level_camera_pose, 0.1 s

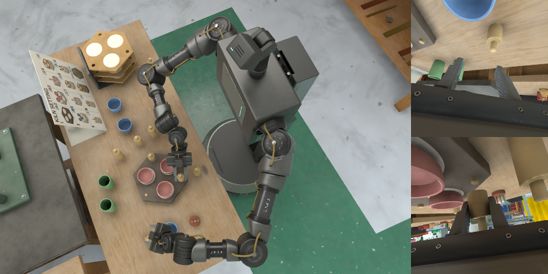R -140 1421 294, 2 64 -76, 100 0 3, 33. L -259 1379 43, -58 79 16, -26 0 -96, 58. Base. Camera 1495, -2 94 33, 100 2 0
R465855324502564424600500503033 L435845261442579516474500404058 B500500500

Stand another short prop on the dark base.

R465855324502564423600500503000 L434850255441579515476500403058
